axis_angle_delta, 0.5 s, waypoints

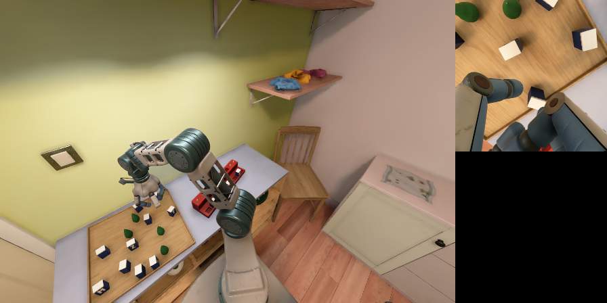R 558 109 940, -1 0 -100, 6 -100 0, 32, tips 0 -27 158, -23 0 98, 0 24 158, -21 0 125. Base. Camera 7 108 1575, 61 -50 -62, -64 -77 0

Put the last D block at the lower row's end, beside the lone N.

position: 0.6 6.0 -4.3; rotation: 0.02 -0.02 -1.00 19.3; gripper: 3.2; thumb: 0.0 0.0 0.0; index: 0.0 0.0 0.0; middle: 0.0 0.1 0.0; ring: 0.0 0.0 0.0
base: 0.0 0.0 0.0
